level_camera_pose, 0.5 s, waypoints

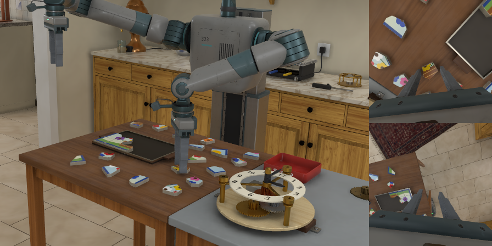R -454 324 1767, 0 100 0, -51 0 86, 53. L 10 587 1463, 0 100 0, -22 0 98, 63. Base. Camera 607, 1 29 96, 100 -4 0
R387581692500600500449500586053 L503647616500600500478500598063 B500500500

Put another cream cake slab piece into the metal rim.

L503644616500600500478500597046
